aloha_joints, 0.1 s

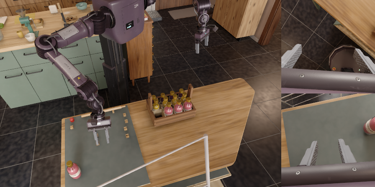R joints 75 96 -101 99 -41 -23 -51, 423 -593 190, 37 -33 -87, -66 -75 0, 42. L joints 116 65 -123 111 -70 0 -47, 474 312 282, 17 0 -99, -3 -100 0, 110. Torso joints 890. Base. Camera 947 -859 1070, -48 52 -71, 77 64 -5
[2.023, 1.129, -2.151, 1.944, -1.221, -0.003, -0.825, 1.00, 1.305, 1.675, -1.770, 1.731, -0.708, -0.393, -0.889, 0.38, 0.890, 0.000, 0.000, 0.000]

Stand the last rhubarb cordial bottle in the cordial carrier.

[2.022, 1.129, -2.151, 1.944, -1.220, -0.004, -0.825, 1.00, 1.368, 1.701, -1.842, 1.630, -0.694, -0.353, -0.886, 0.38, 0.891, 0.000, 0.000, 0.000]
